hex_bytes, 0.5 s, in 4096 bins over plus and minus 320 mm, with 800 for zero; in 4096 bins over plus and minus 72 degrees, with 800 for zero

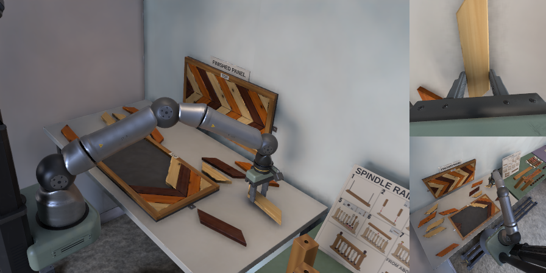R 253 864 1121, 0 100 1, -83 1 -56, 43. Base. Camera 888, 3 49 87, 100 -6 0

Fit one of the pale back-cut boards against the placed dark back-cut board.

6769947468018076F9B22800800800
